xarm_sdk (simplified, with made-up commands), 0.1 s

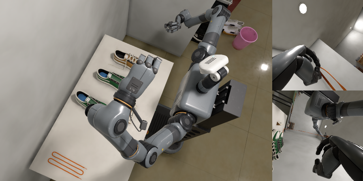R 357 -447 246, 79 61 -7, -50 70 50, 4, tips 18 32 108, 25 60 109, 6 44 75, -13 40 67. L 339 205 885, 4 -90 -44, 21 44 -87, 0, tips 17 -39 108, 24 -50 110, 6 -45 63, -14 -43 56. Base. Camera 324 526 1452, 3 -35 -93, -92 -38 11
right.set_servo_cartesian([356.9, -447.4, 245.7, 97.6, 59.4, 134.3])
right.set_gripper_position(32)
right.move_thumb(17.5, 31.9, 107.7)
right.move_index(25.2, 60.2, 108.8)
right.move_middle(5.6, 43.9, 74.9)
right.move_ring(-13.1, 40.1, 66.8)
left.set_servo_cartesian([338.7, 204.9, 885.0, -116.9, 11.6, 176.6])
left.set_gripper_position(0)
left.move_thumb(17.5, -39.0, 108.3)
left.move_index(24.1, -50.0, 110.0)
left.move_middle(5.6, -45.0, 63.3)
left.move_ring(-13.6, -43.0, 56.4)
base.move(0.0, 0.0, 0.0)

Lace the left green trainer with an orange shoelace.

right.set_servo_cartesian([356.7, -447.7, 245.7, 97.7, 59.4, 134.4])
right.set_gripper_position(35)
right.move_thumb(17.6, 31.8, 107.7)
right.move_index(25.0, 60.7, 109.3)
right.move_middle(5.6, 43.9, 75.0)
right.move_ring(-13.1, 40.1, 67.0)
left.set_servo_cartesian([326.6, 143.8, 892.2, -119.7, 12.2, 174.0])
left.move_thumb(18.5, -46.1, 104.6)
left.move_index(24.2, -42.5, 105.2)
left.move_middle(5.6, -44.8, 63.9)
left.move_ring(-13.5, -43.1, 56.4)
base.move(-0.1, 0.0, 0.0)
